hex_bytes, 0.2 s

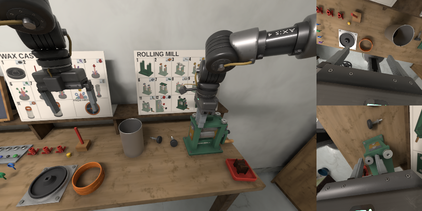R 173 313 387, 0 100 0, 5 0 100, 34. L -268 205 322, 0 100 0, 100 0 10, 110. Base. Camera 497, 0 52 85, 100 0 0

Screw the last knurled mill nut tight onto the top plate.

8008008008047FE24AB08800800800800800800000800800800
